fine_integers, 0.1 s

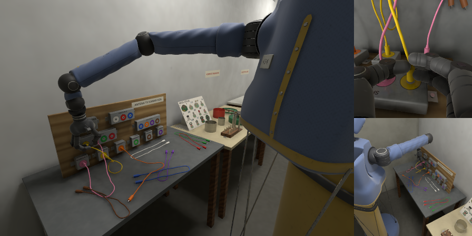R 868 -443 162, -1 -17 -98, 78 61 -11, 0, tips 0 -16 160, 15 2 160, -15 10 161. Base. Camera 501 461 610, -13 -94 -31, -99 13 0
86774,-44272,16227,13369,27560,-2468,0,0,-1581,15974,1517,160,15991,-1517,1048,16106,0,0,0

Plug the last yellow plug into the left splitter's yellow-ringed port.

87417,-45059,16187,13370,27548,-2461,0,0,421,14624,1517,-1190,15040,-1517,-750,15055,3,-10,-3
